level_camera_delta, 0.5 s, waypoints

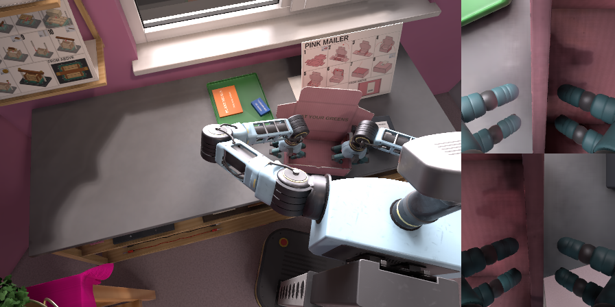R 448 1146 500, 3 100 0, 99 -3 -10, 34, tips 19 -25 109, 19 25 110, -19 25 110, -19 -25 110. L 209 1147 525, -3 100 1, 99 3 -10, 34, tips 19 25 109, 19 -25 110, -19 -25 109, -19 25 109. Base. Camera 1956, -1 91 42, 100 1 0

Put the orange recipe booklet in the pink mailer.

R556406473500500503500t500500500i500501500m500500500r500500500 L474387501512493498550t500526522i500475522m500475522r500525522 B500500500
